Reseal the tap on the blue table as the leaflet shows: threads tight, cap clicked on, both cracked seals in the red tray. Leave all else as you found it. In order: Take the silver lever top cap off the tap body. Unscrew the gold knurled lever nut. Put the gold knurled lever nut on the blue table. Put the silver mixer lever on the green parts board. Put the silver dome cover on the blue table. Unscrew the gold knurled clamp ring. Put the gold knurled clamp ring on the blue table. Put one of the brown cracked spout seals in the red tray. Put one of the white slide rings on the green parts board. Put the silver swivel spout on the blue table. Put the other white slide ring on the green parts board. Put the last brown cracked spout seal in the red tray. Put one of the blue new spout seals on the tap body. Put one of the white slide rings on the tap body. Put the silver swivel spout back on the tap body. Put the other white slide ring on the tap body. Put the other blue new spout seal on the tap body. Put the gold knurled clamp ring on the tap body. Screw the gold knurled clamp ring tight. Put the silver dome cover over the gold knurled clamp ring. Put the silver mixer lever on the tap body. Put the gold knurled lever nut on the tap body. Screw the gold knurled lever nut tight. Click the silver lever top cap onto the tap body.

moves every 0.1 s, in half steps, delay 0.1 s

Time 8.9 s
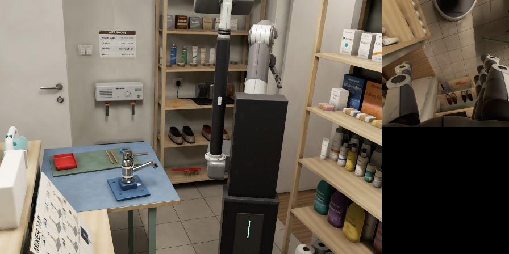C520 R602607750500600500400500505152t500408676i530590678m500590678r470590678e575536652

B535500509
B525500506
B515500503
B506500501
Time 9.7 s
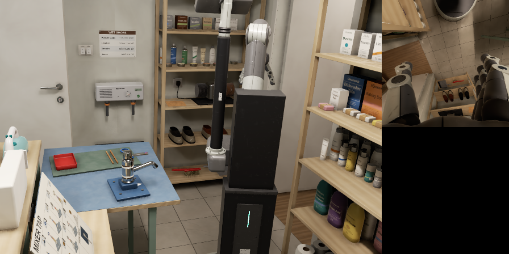C520 R596607767500600500400500500152t500408676i530590678m500590678r470590678e574536670

B515501538
B518501546
B521501552
B524501558
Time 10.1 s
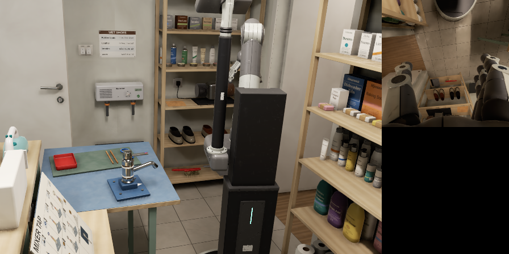C520 R578607776500600500401500487152t500408676i530590678m500590678r470590678e569536677

R498500501 B526502564
B528502569
R496500500 B529502571
B531502575
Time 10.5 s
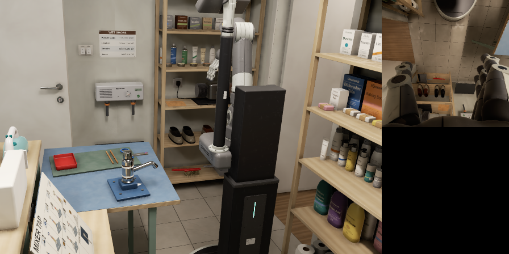C520 R548607787500600500405500467152t500408676i530590678m500590678r470590678e559536688

B532503578
B532503580
B533503578
B533503577
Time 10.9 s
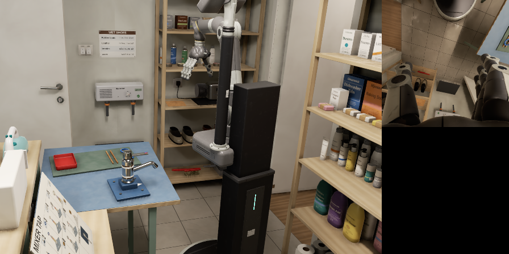C520 R509607791500600500416500445152t500408676i530590678m500590678r470590678e545536697

B532503577
B531503575
B530502571
B528502567
